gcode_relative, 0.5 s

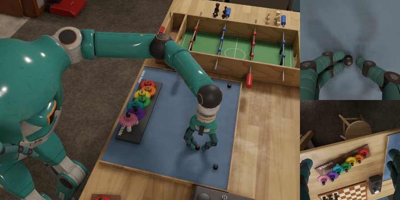R 333 -250 251, 16 23 -96, -17 96 20, 126, tips 0 -75 146, 12 74 147, -12 74 147. L 615 247 31, -4 -1 -100, 98 20 -4, 18, tips 0 18 146, 12 -17 146, -12 -17 146. Base. Camera 855 -462 952, -38 61 -70, 85 53 0

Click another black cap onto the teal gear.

T2 G91 G1 X0.8 Y0.4 Z-1.6 A0.0 B0.0 C0.0 S8.8
T2 M100 (thumb) 0.0 -4.6 -0.1
T2 M100 (index) 0.0 4.6 0.0
T2 M100 (middle) 0.0 4.1 0.0
